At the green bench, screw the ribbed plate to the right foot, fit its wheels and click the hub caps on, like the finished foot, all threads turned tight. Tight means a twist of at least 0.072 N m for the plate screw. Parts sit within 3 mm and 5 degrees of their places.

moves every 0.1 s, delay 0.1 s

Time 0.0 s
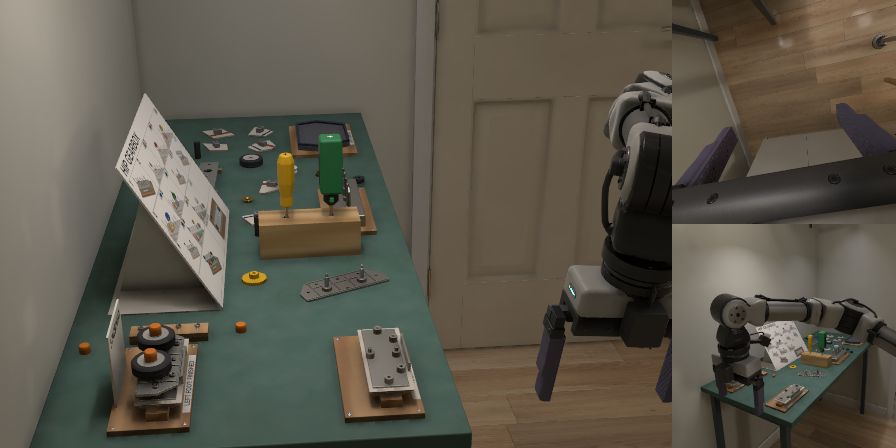C525 R563632438490599508599509509110e597589518

hold
R500497500
R500490500e500491500
R500482500e500482500
R500476500e500476500
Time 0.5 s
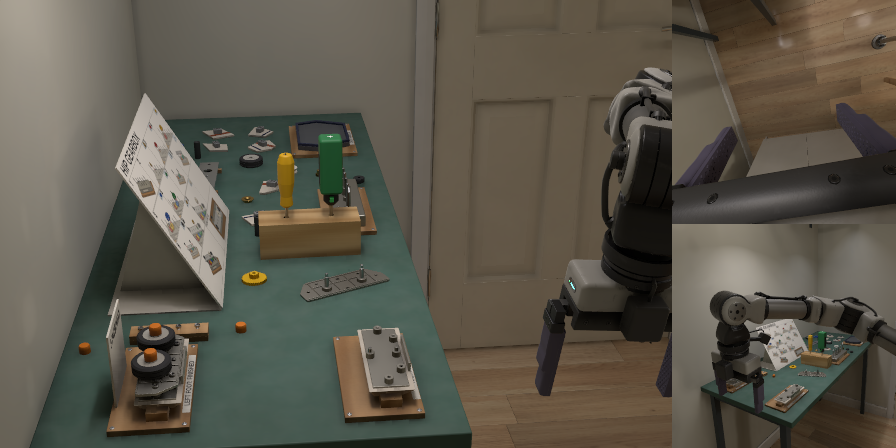C525 R563630438490599508599509509110e597588518

R500478500e500477500
R500482500e500481500
Re499489500
R500498500
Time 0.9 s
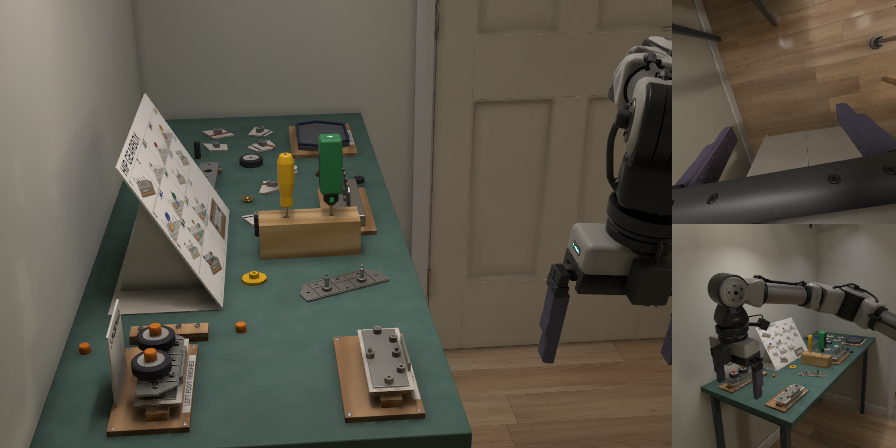C525 R563621438490599508599509509110e597578518

hold
hold
hold
R503498508500503500482
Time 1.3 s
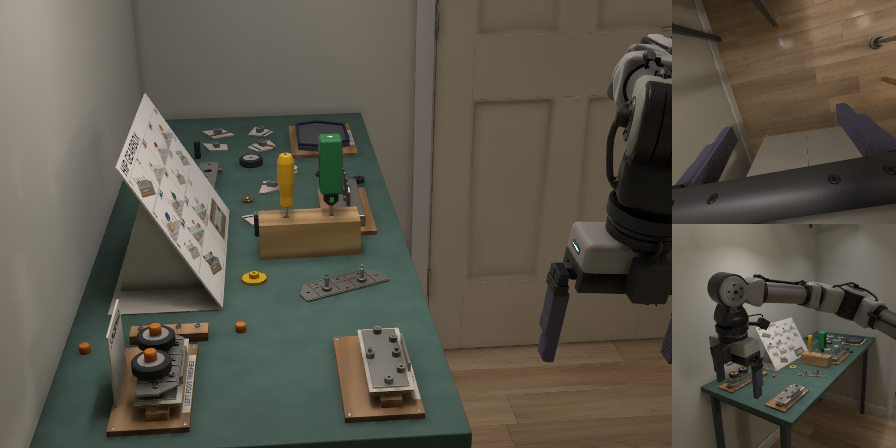C525 R563621438490599508599509509110e597578518

R505496517500507500500
R506496524500511500500
R507498525499514499500
R507501526499517499500e509496524
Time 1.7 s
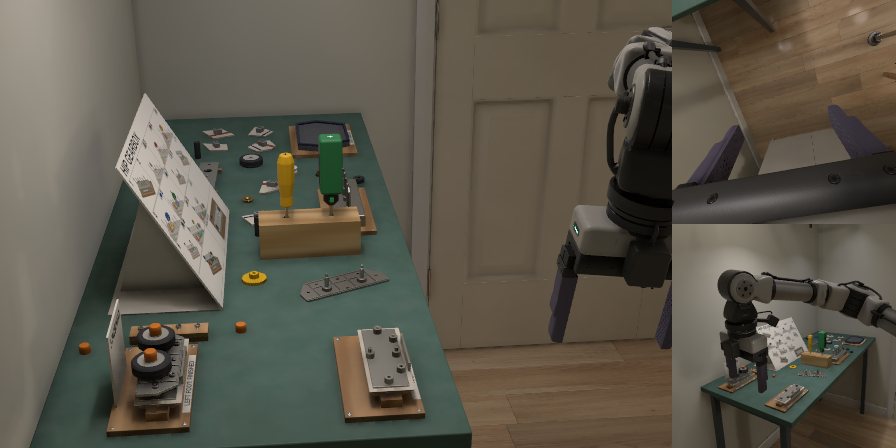C525 R565620445491599509600510498092e598577523

R507502527499519499500e510495524
R507503526500519499500e510496522
R507504524500519499500e509498521
R507506522499520499500e509498519
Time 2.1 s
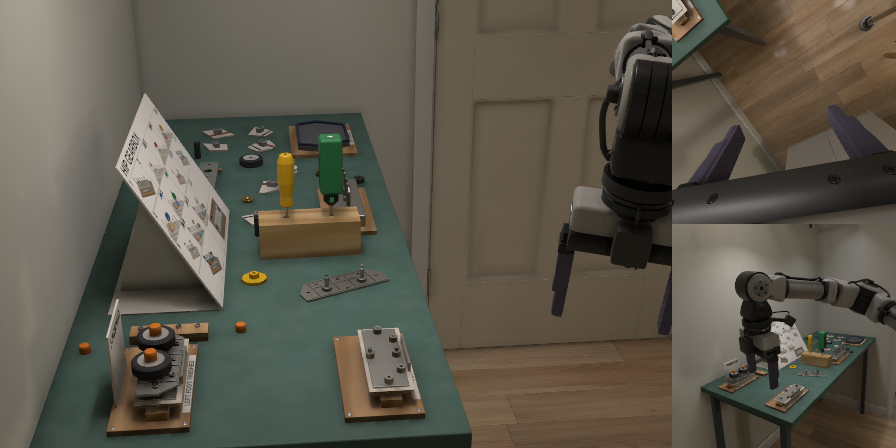C525 R568621455494599510596508473092e602576532

R506506521499520500500
R506507521499520500500
R506508520499520499500
R506509519499520499500
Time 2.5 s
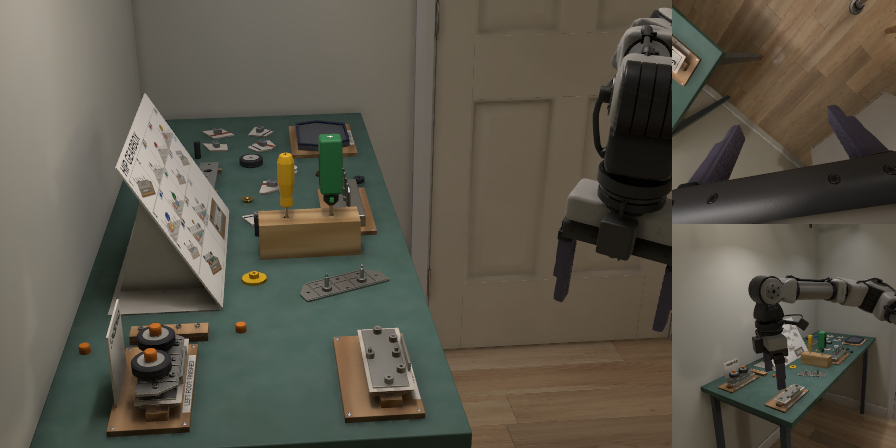C525 R571624464497600509584507447092e606575540

R505509518500520500500e510498516
R505509518500520500500e511498516
R505509518499519500500e508506517
R505510518499519500500e505516519
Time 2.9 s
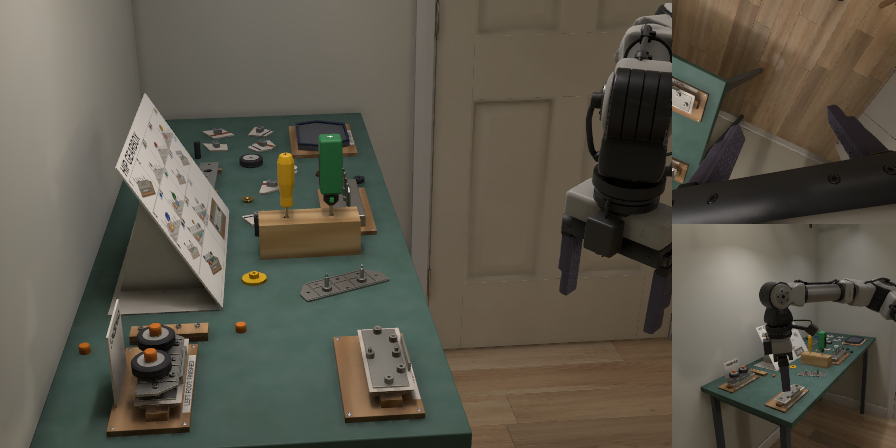C525 R573628471500600509566507425092e610575547

R505510517499520500500
R505511517499520500500
R505511517499520500500
R505512517499520500500
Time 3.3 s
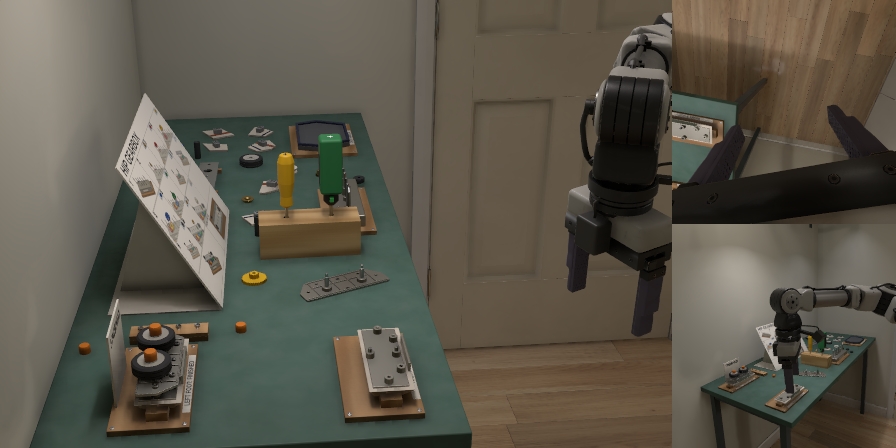C525 R575632478502600507544505410092e613579554

R505513517499519500500
R505513517499519500500e514500515
R505513517499520500500
R505513518500520500500
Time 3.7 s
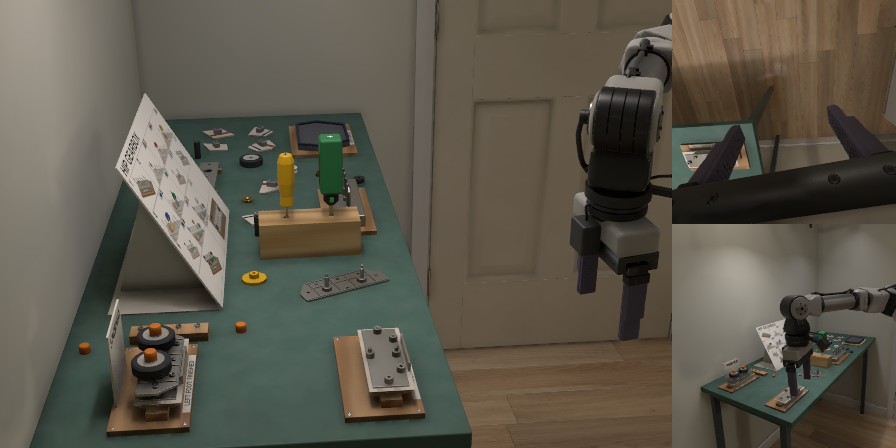C525 R577637485503600505517504402092e618581561

R505514517500520500500
R504515517499520501500
R504515517499520501500
R505516518500519501500e515500513
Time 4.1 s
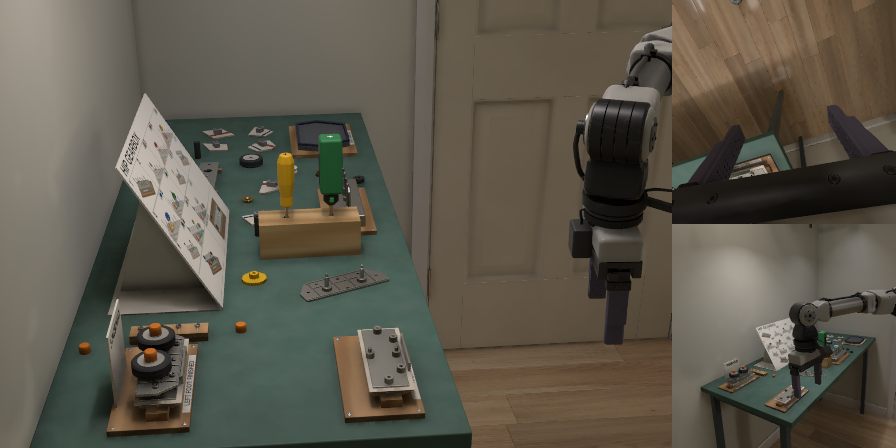C525 R579643492504600503489503401092e624581566

R505516518500519501500e515500512
R505517519500519501500e516501513
R505518519499520501500e516504513
R505519519499520501500e516504512
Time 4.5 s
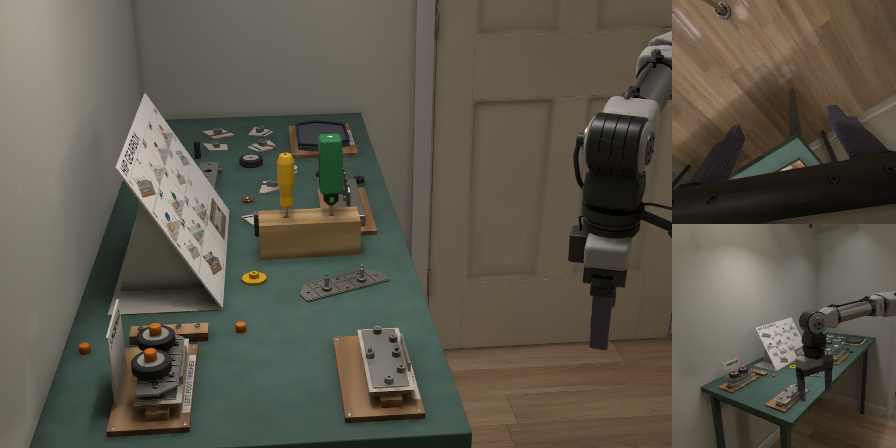C525 R581650499503600502463503407092e630582572

R505520519500520500500e516503512
R505522521500519500500
R505523522500520501500
R506525523500520501500
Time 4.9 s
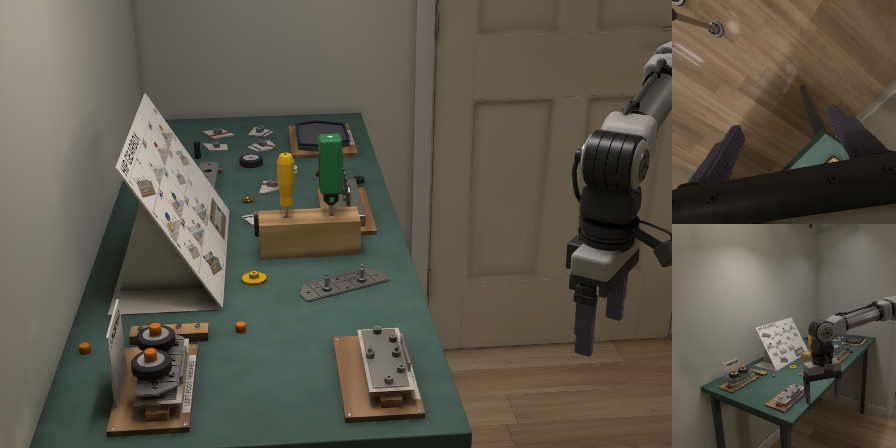C525 R583658507503600500438502421092e636584576

R506527524500520501500
R506530526500519501500
R507533527500518501500e518510511
R507532526500515501500
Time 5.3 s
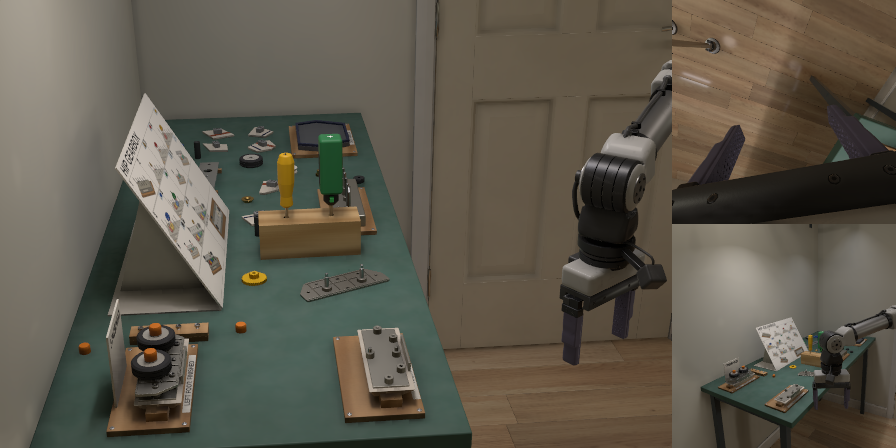C525 R585670517501600500419500441092e643588582

R506528523500512501500
R504521517500508500500
R503515511501505500500
R502508506
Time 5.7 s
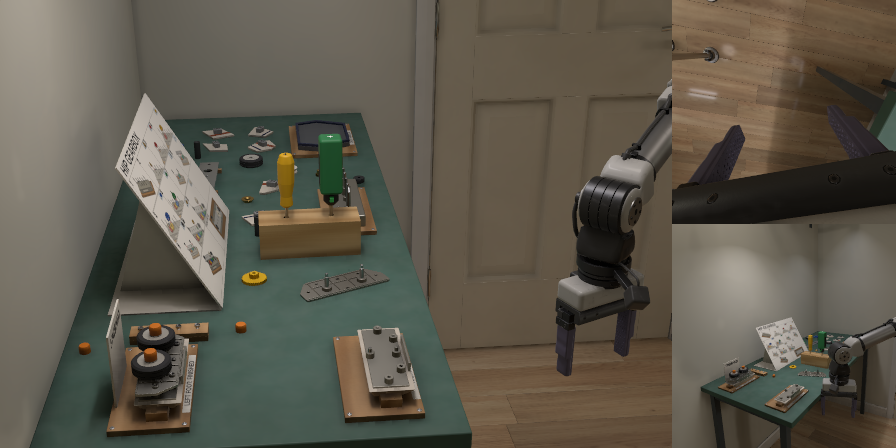C525 R588680526500600499411500454092e649593585

hold
R500500500
hold
hold
